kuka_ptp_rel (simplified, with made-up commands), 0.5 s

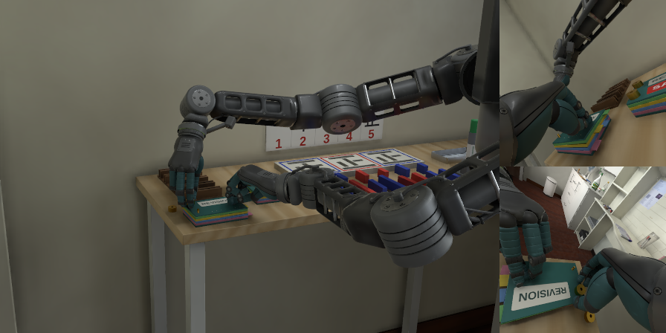R joints 66 15 -43 44 78 -79 -62, 696 -122 42, 1 2 -100, 22 98 2, 26, tips 15 26 124, 23 67 125, 7 67 125, -10 40 66. L joints 62 19 -91 94 -19 -46 90, 594 -129 38, 58 -35 -74, -63 38 -67, 0, tips 16 -48 122, 25 -49 125, 6 -50 126, -10 -41 62. Torso joints 205. Base. Camera 578 1203 541, -1 -95 -30, -100 1 2

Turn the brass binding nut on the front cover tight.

R: PTP_REL {A1 -1.86, A2 1.96, A3 0.02, A4 5.79, A5 -2.13, A6 2.26, A7 7.81}
R: GRIP(12.6)
R: SET_thumb({thumb_x -0.2, thumb_y 4.7, thumb_z 0.0})
R: SET_index({index_x 0.0, index_y -4.2, index_z 0.1})
R: SET_middle({middle_x 0.0, middle_y -4.2, middle_z 0.1})
L: PTP_REL {A1 0.02, A2 -0.03, A3 0.01, A4 -0.07, A5 0.00, A6 0.04, A7 0.01}
